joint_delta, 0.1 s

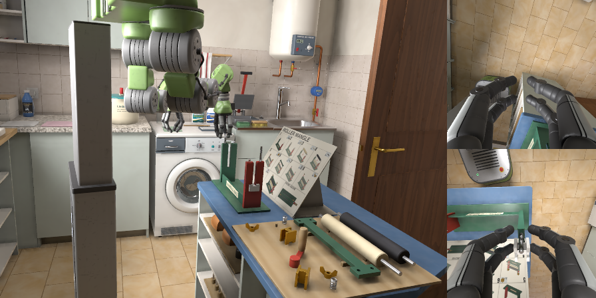R joints -53 43 36 28 129 131 103, 454 274 232, 7 -1 -100, 14 99 0, 22, tips 18 -19 147, 18 19 147, -18 20 147, -18 -20 147. L joints 58 -1 72 41 121 147 -111, 326 597 197, 0 0 -100, 99 11 0, 16, tips 18 16 147, 18 -16 147, -18 -16 147, -18 16 147. Torso joints 789. Base. Camera -204 -1096 524, 42 88 -23, 90 -42 6

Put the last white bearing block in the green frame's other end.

R500500500500500500500501t500500500i500501501m500487496r500513495 Lt500500500i500500500m500500500r500500500 B500500500
